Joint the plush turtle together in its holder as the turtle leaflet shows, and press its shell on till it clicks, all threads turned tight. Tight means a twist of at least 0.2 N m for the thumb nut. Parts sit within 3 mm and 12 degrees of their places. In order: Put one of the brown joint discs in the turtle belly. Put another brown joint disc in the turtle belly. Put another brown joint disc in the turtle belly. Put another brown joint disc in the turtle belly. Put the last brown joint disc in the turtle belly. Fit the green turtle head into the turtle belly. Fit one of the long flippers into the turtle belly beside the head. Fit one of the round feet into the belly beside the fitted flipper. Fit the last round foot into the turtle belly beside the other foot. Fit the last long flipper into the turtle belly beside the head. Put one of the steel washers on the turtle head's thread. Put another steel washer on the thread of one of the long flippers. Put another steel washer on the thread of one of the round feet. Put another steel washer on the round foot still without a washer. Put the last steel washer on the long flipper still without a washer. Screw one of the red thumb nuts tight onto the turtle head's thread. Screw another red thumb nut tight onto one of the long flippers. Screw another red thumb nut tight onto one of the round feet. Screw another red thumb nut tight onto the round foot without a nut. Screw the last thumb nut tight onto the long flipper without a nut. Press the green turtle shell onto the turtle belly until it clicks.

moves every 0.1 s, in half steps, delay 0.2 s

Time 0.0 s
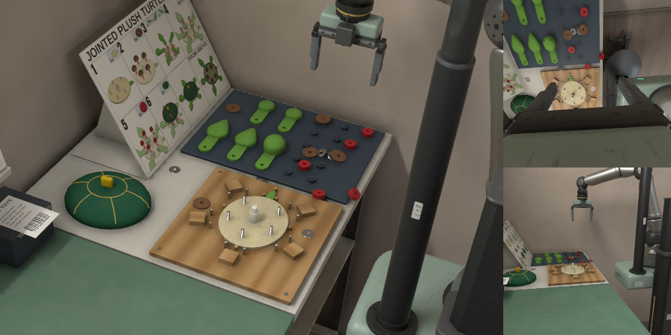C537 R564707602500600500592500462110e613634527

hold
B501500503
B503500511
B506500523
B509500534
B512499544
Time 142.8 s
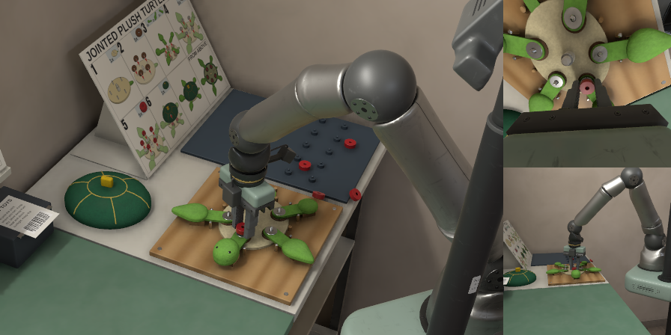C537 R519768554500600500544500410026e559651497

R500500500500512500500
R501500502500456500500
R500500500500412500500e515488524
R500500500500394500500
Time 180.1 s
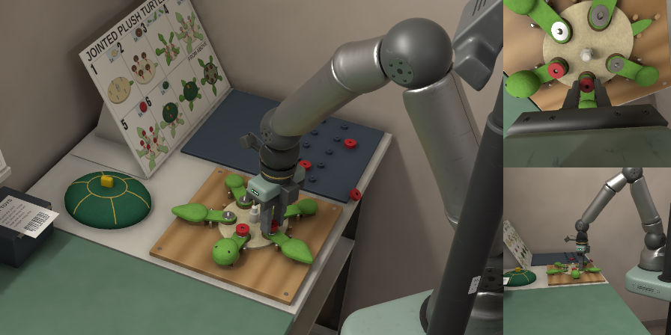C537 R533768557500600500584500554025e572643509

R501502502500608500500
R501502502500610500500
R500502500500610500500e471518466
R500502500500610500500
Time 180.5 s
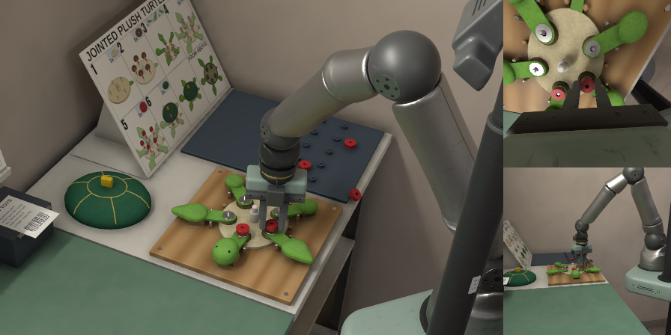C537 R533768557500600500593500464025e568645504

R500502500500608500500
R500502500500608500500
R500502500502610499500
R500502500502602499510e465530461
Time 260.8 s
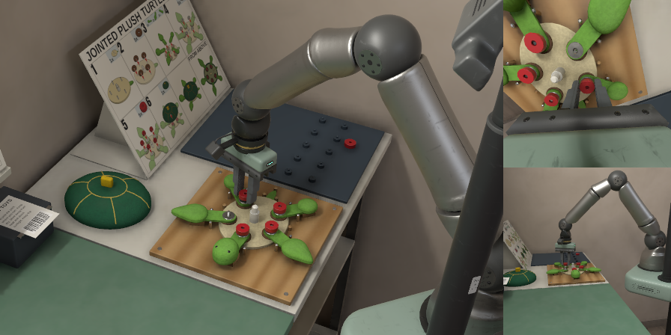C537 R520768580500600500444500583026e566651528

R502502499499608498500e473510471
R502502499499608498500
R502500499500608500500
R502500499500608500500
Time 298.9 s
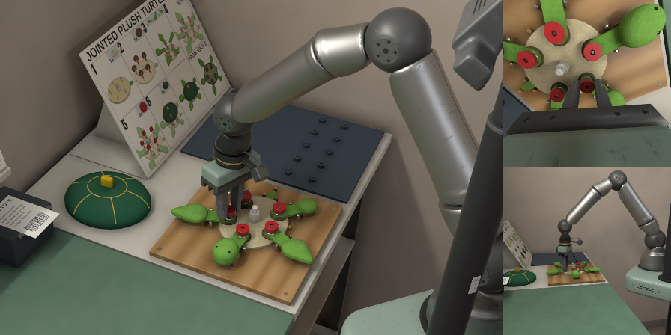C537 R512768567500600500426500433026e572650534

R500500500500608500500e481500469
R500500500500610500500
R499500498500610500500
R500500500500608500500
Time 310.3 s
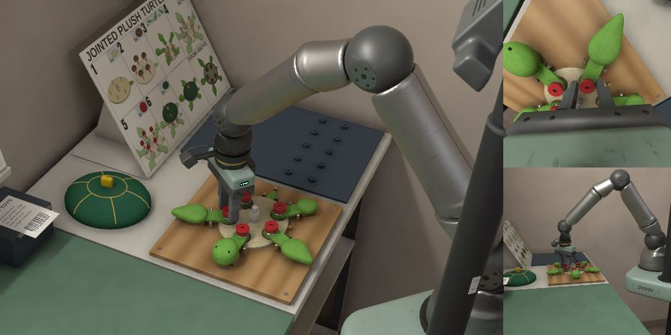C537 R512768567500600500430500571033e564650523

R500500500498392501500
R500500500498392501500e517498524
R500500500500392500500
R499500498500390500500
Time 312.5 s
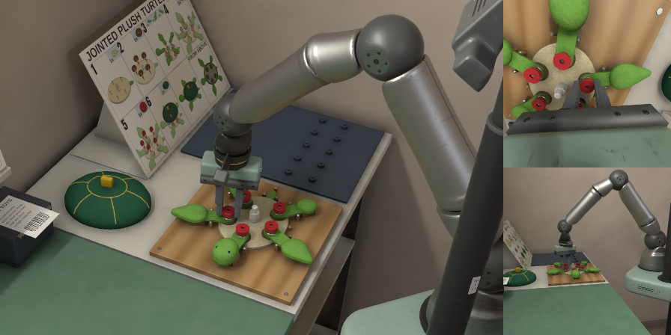C537 R512768567500600500410500543024e566650525

R500500500500610500500e479506469
R500500500500610500500
R500500500500608500500
R500500500500608500500
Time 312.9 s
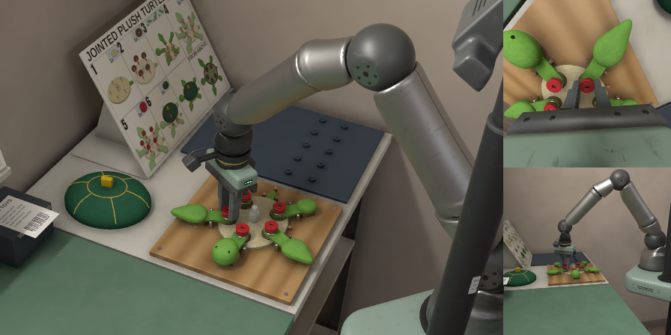C537 R512768567500600500472500596024e562651519

R500500500500610500500e476510468
R500500500500610500500
R500500500500608500500
R501500502500608500500
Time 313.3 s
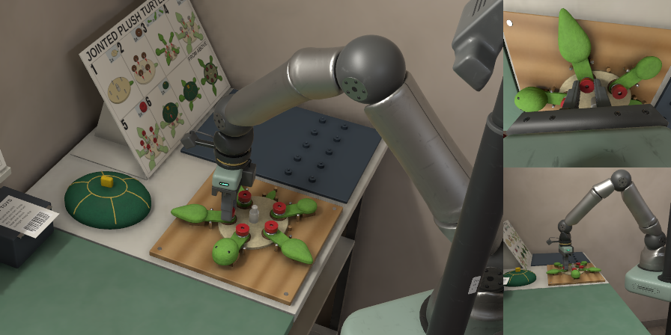C537 R512768567500600500543500590024e557653512

R500500500500610500500e475520466
R500500500500610500500
R500500500500608500500
R500500500500608500500
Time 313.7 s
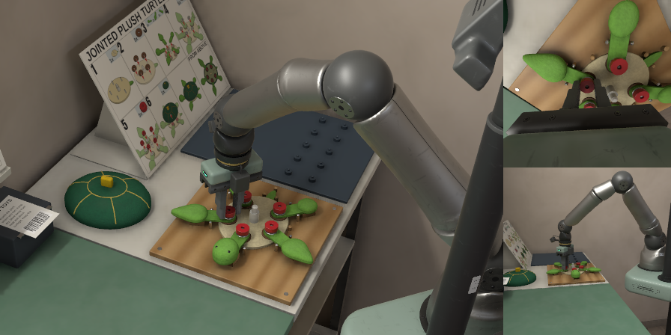C537 R512768567500600500596500529024e553657505

R500500500500608500500e473526465
R500500500500610500500
R500500500500610500500
R500500500500608500500
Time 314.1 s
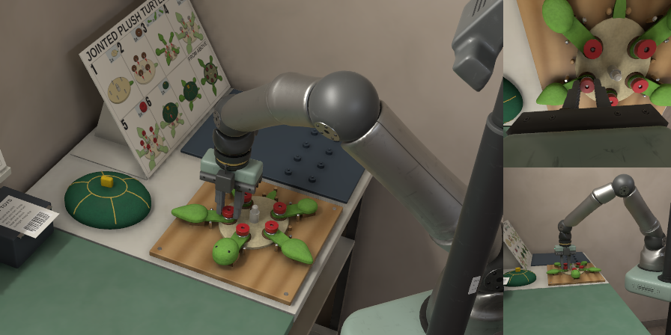C537 R512768567500600500580500439024e547662498

R500500500500608500500e474532469
R500500500500602500510
R500500500500562500509
R503500501500522500500
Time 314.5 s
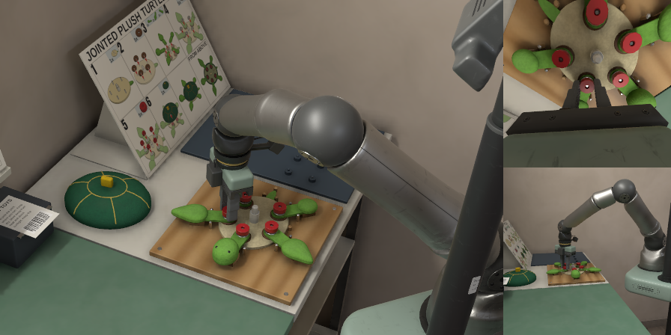C537 R512769567500600500520500402025e542668492

hold
R500500500500492500500
R499500498500452500500
R500500500500410500500e517478519
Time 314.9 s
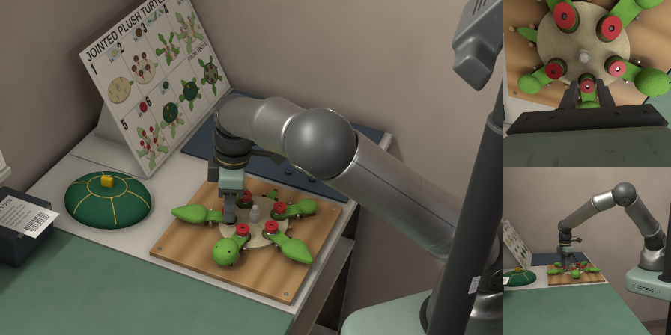C537 R512768567500600500503500400033e542669492

R501500502500394500500
R498500501500392500500
R500498500500392500500
R500500500500390500500e523474530
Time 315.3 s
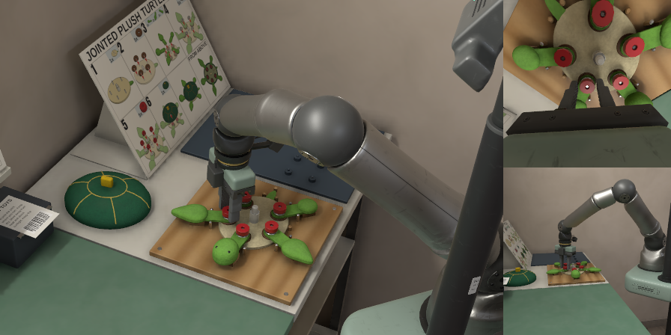C537 R512769567500600500570500429033e546663497

R500500500500390500500
R500500500499392498500
R500498500500392500500
R499500498500390500500e521482529
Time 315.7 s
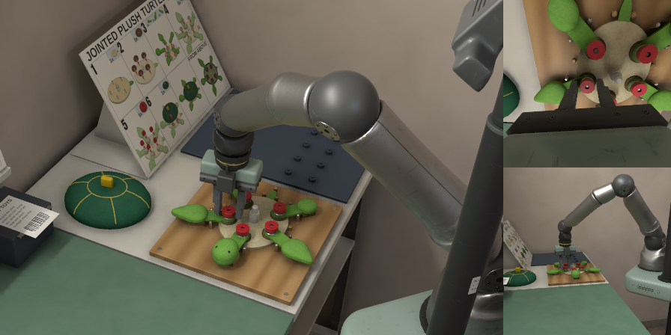C537 R512768567500600500600500494033e552657504

R500500500500392500500
R500500500500392500500
R501500502500392500500
R499500498500390500500e518490528
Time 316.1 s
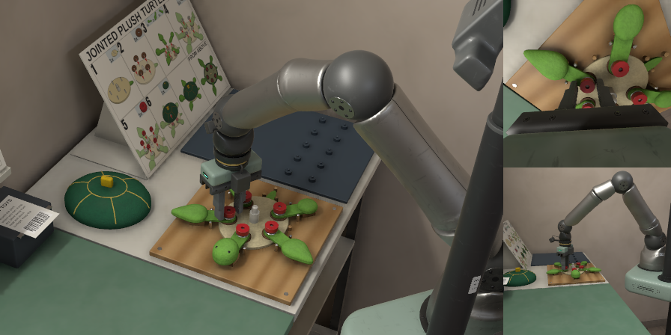C537 R512768567500600500564500577033e557653511

R500500500500392500500
R502500499499392498500
R500500500500390500500
R498500501500392500500e517496526
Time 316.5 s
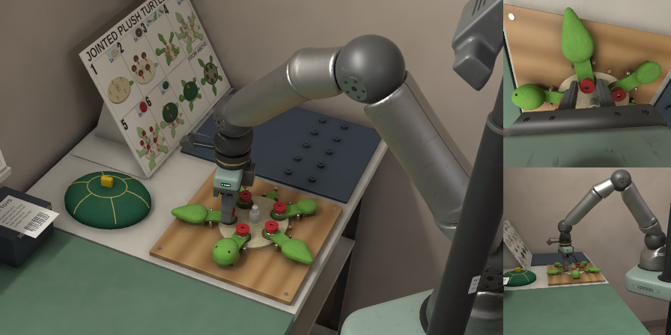C537 R512768567500600500496500600033e561651518

R500498500500392500500
R500500500500390500500
R503500501500392500500
R500500500500392500500e515498524
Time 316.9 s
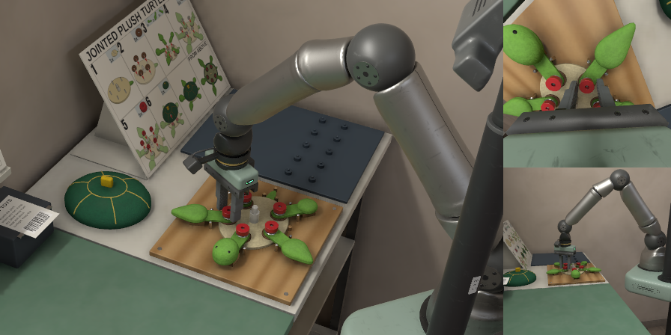C537 R512768567500600500423500563033e566650524

R499500498500392500500
R499500498500392500500
R501500502500390500500
R500500500498398501500e514502523
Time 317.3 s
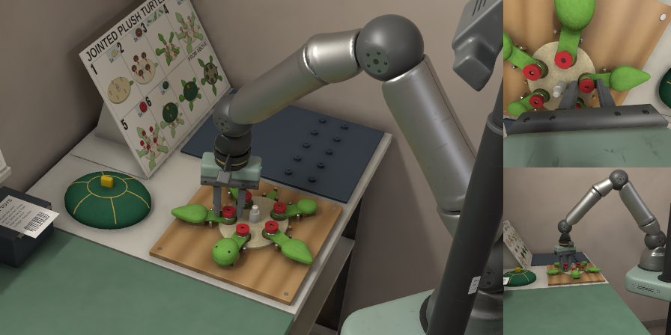C537 R512768566500600500401500485033e569650530

R500500500498438501500
R500500500500480500500
hold
R500500500500500500467
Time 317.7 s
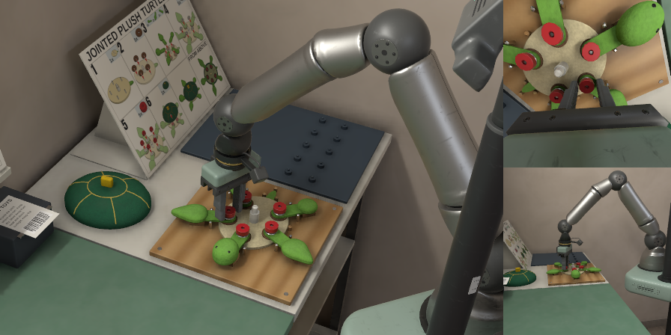C537 R512768567500600500426500433033e571650533

R500500500
hold
hold
hold
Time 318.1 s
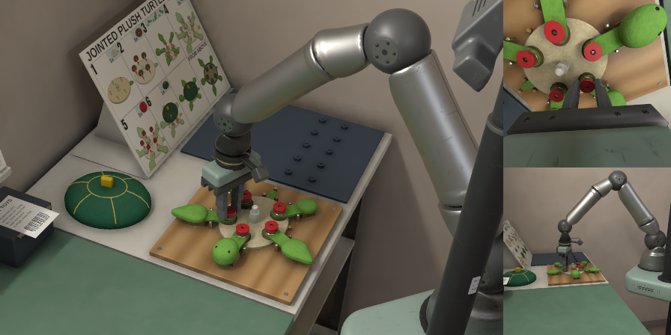C537 R512768567500600500426500432026e571650533

hold
R499500498500546500500
R499500498500590500500
R500500500500604500500
R500500500500604500500
R500500500500604500500e479500471
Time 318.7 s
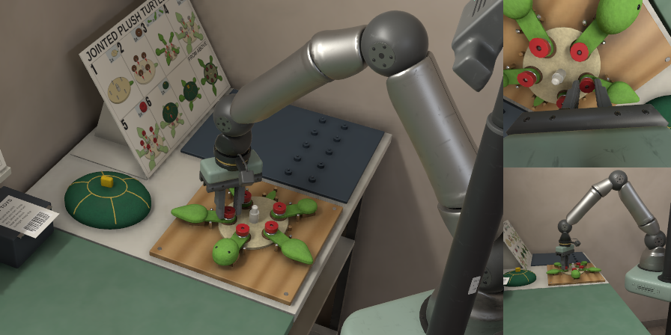C537 R512768567500600500401500490026e569650530

R500500500500604500500
R500500500500604500500
R500500500500604500500
R500500500500606500500
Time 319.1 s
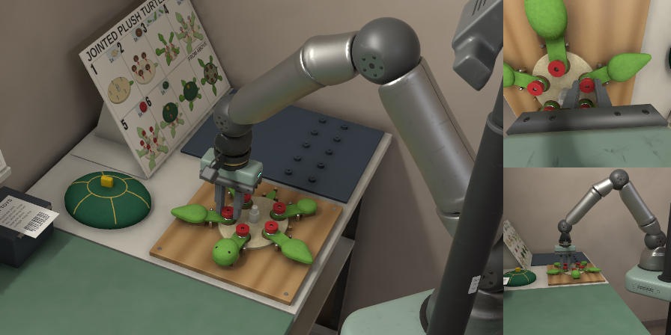C537 R512768567500600500417500556026e565650524

R500500500500604500500e478508467
R500500500500604500500
R500500500499604498500
R500500500499604498500
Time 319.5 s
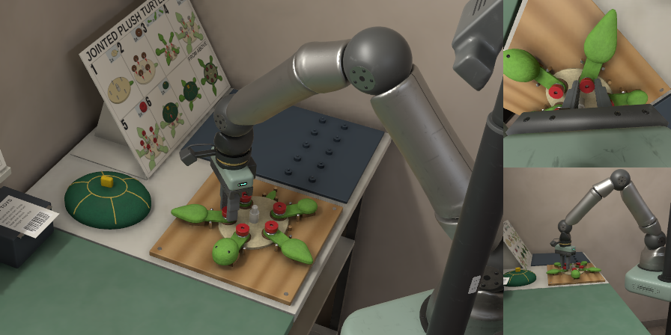C537 R512768567500600500493500600026e561651518

R500500500500604500500
R500500500500606500500e478512467
R500500500500606500500
R500500500500604500500
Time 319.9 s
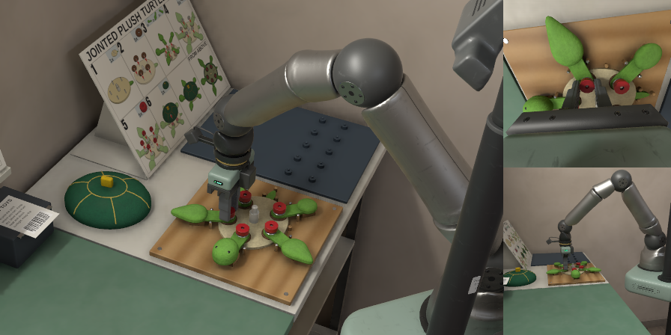C537 R512768567500600500559500581026e557654512

R500500500500604500500
R500500500500604500500e475520466
R500500500500604500500
R500500500500604500500
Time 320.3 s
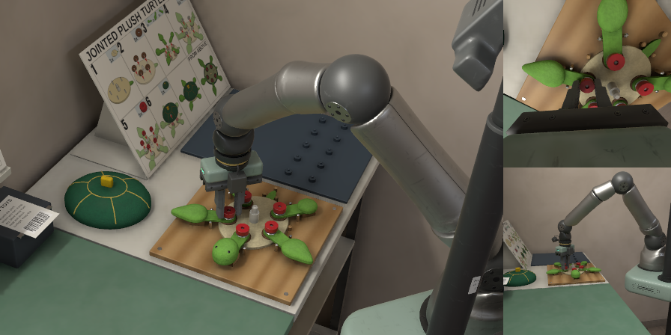C537 R512769567500600500600500504026e552657505

R500500500500598500500
R500500500500562500500
hold
hold
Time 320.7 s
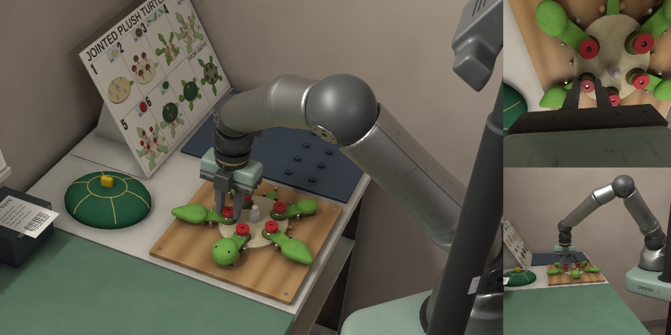C537 R512769567500600500587500451026e548661500

hold
R500500500500544500500e485514482
R500500500500584500500
R500500500502596499500
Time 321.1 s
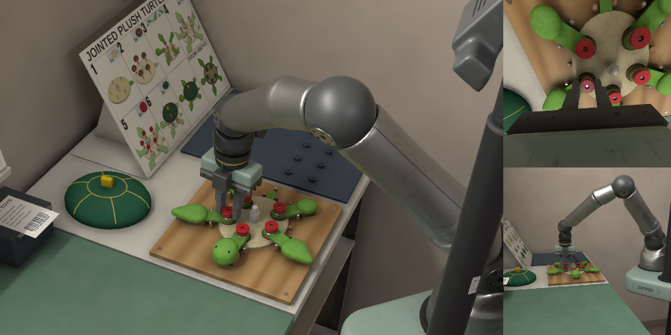C537 R512769567500600500580500440026e547662498

R501500502500592500492
R500500500500558500500
hold
R503500501500504500500
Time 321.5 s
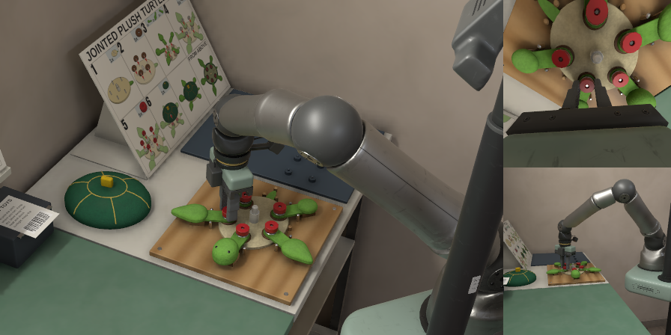C537 R512769567500600500532500405025e543666494

R503500501500502500492
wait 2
R503500501500536500500e489516487
R503500501500564500500
R502500499499548498500
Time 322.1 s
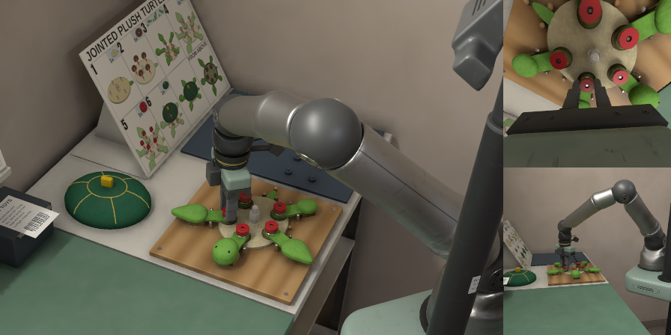C537 R512769567500600500522500402024e542667493

hold
hold
hold
R502500499500536500500
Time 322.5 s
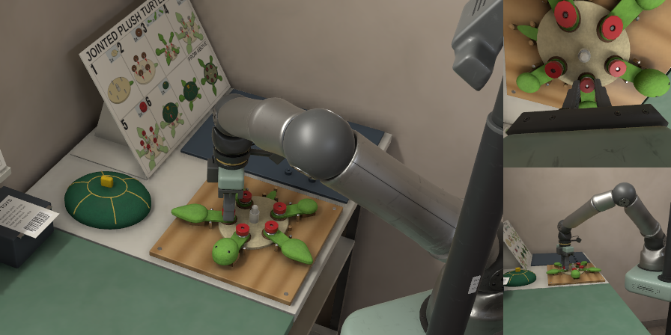C537 R512769567500600500502500400025e541669491

R500500500500564500500
R500500500500548500492
hold
R500500500500506500500
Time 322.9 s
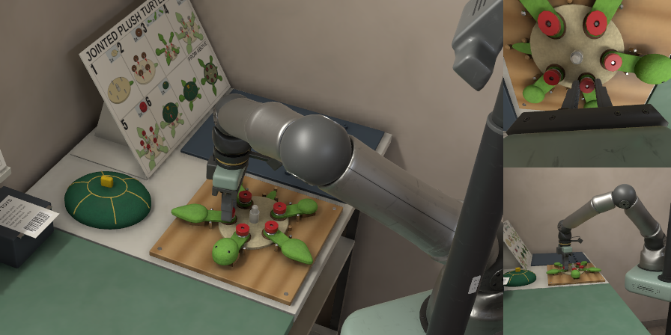C537 R512769567500600499474499404026e540672490

hold
hold
hold
R500500500500502500510
R500500500500502500508
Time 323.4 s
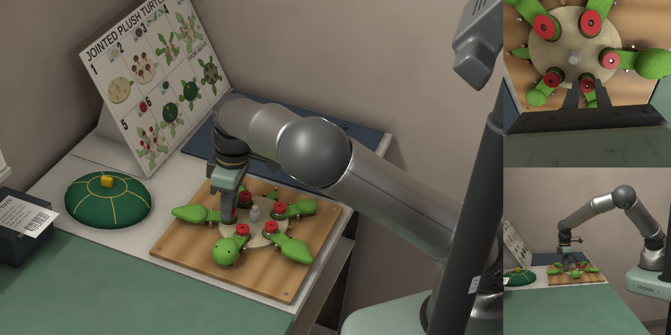C537 R512769567500600499472499404026e540672490

hold
hold
R500486500500498500500
R500462500e511488490
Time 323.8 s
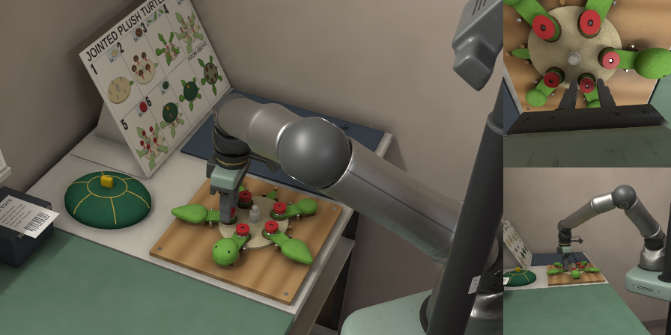C537 R512769567500600499471499404034e540672490

R492450503501480502500
R480454503501450502500
R467466507503430501500
R455480510503424503500
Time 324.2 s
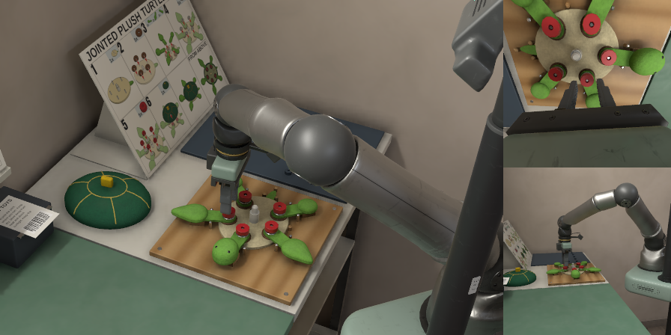C537 R510759567499600500490500401034e543667490

R447490512501424504500e500498530
R447494512503424503500e494504530
R446496510503424503500e494504530
R446496510503424503500
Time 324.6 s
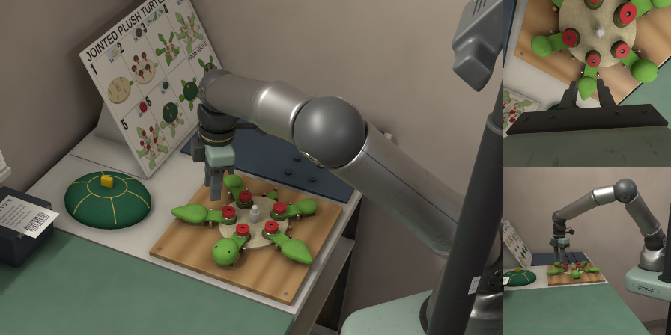C537 R501756569497600501540502408034e544666496

R447498512505424502500
R445496511505424502500
R445494511505424502500
R447496512505424502500
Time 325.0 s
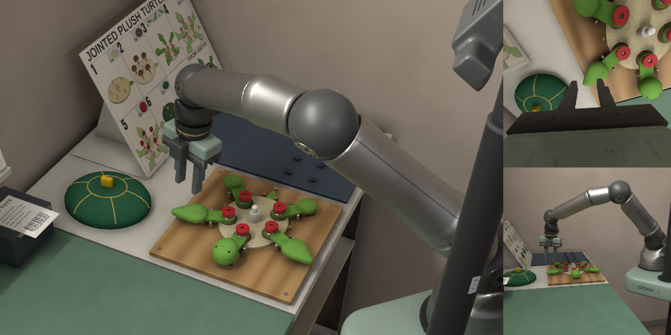C537 R489755572495600502584505446034e542667503

R447494512505424502500e490518531
R446494510507426502500
R446496508507426502500
R447496512507424502500
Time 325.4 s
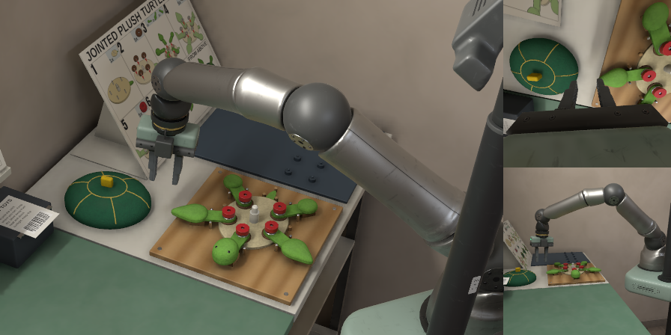C537 R477754574492600502600508502034e540671510

R447496512507424502500
R446496510510424503500
R445494513510424503500
R445494513509426501500e483546536
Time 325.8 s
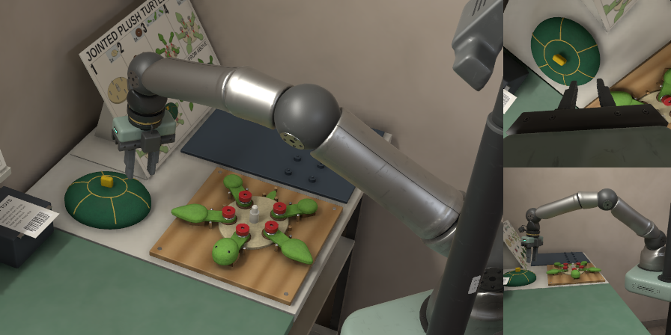C537 R465753577490599503582507557034e538677519

R451504511509430501500
R460516506509436501500
R475516507507454502500
R488508502503480501500
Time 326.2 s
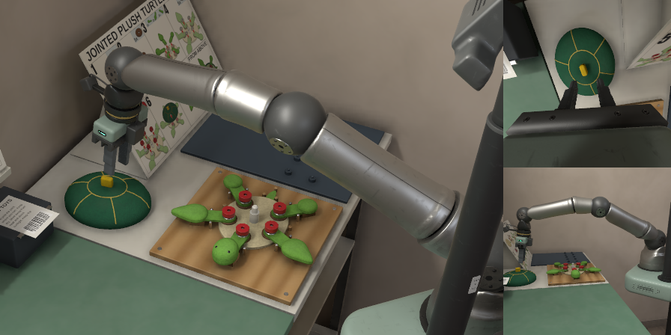C537 R453754579487599503534501594034e535687526

hold
hold
hold
R497520499
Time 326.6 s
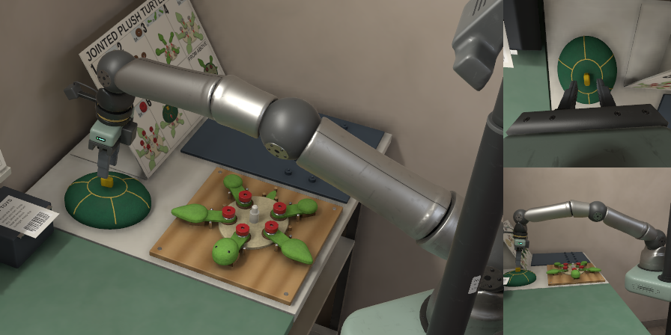C537 R451755580487599503525500597034e534688528

R496540499
R496544499
R496530501
R498516501
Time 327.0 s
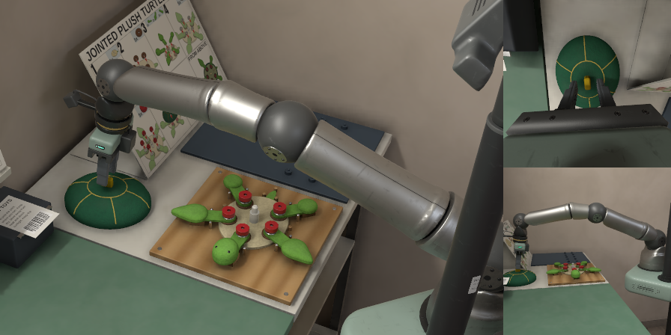C537 R451761579487599503526500597034e533691528

hold
R500500500
R500500500500500500466
hold
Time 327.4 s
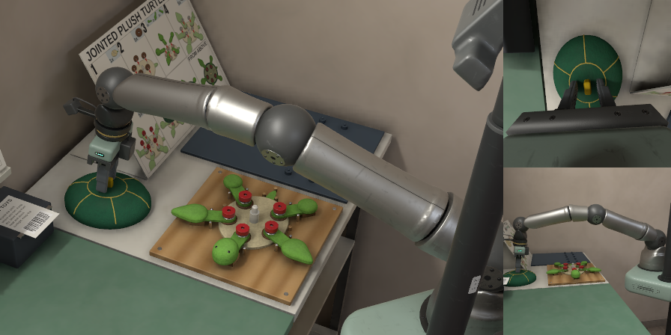C537 R450763579486599503526500597034e533692528

hold
hold
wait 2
R500474500
R504448499500496500500
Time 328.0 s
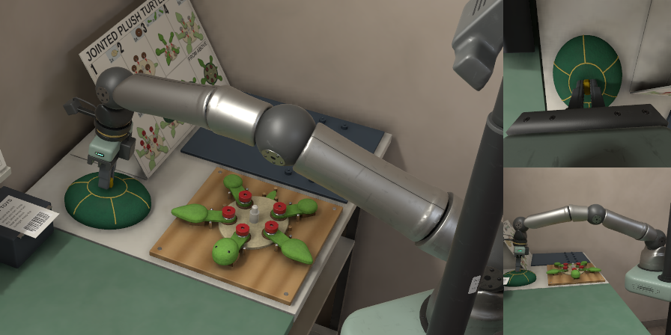C537 R450764579486599503526500597011e533692528

R520426497501478497500
R540424494501460496500
R568444489499454496500e540416475
R590472483499452498500
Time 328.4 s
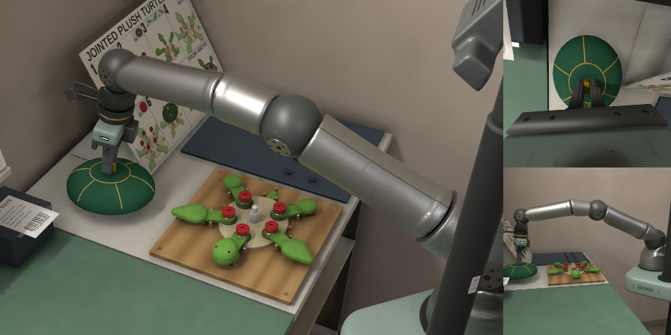C537 R455750579488599502510499600011e537683527

R599488480501452497500
R602492483501452496500
R600492484499450496500
R600492484497450499500
